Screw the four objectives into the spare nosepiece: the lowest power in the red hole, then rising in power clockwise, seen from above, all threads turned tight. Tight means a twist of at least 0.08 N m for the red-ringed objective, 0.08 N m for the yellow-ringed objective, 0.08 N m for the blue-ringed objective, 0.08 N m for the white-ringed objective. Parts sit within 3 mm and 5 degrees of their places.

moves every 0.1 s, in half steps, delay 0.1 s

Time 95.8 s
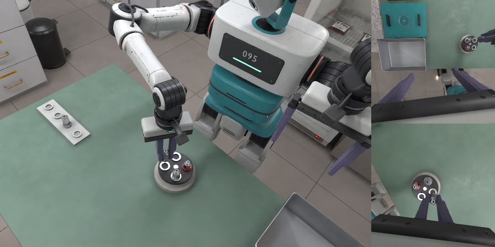C551 R505676359500600500404500471022e469606426 L583623335500600500419500558128e652584341

R500532504e498510498
R500534502e500508496
R502530502
R502524502
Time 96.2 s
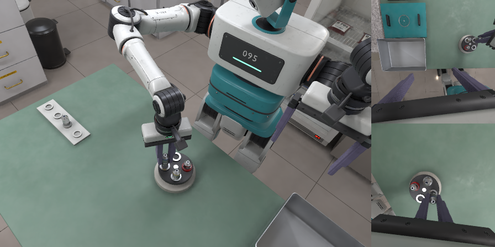C551 R505683360500600500404500471022e469607426 L583623335500600500419500558128e653584341

R500516500
R498510500
R500508500
R500506502502508502500
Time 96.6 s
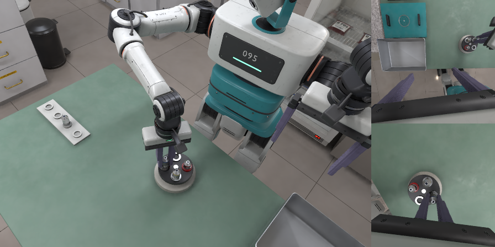C551 R505686360500600500404500471022e469609425 L583623335500600500419500558128e653584341

R500504502500548500500
R500504502500590500500
R500504502500608500500
R500504502500612500500e506488496
